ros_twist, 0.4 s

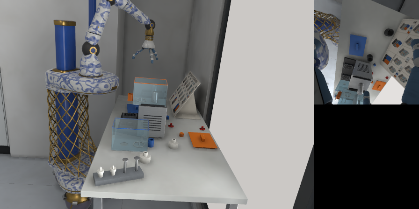R 305 323 1070, 0 0 -100, 96 29 0, 142, tips 0 -106 130, 91 53 132, -91 53 132. Base. Camera 1162 -1249 1349, -41 86 -32, 89 45 9

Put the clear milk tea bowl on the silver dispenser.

twist: {linear: {x: 0.106, y: -0.231, z: 0.003}, angular: {x: 0.00, y: 0.00, z: -1.20}}
gripper: {position: 0.142}
thumb: {thumb_x: 0.000, thumb_y: 0.000, thumb_z: 0.000}
index: {index_x: 0.000, index_y: 0.000, index_z: 0.000}
middle: {middle_x: 0.000, middle_y: 0.000, middle_z: 0.000}
cmd_vel: {linear: {x: 0.000, y: 0.000}, angular: {z: 0.000}}
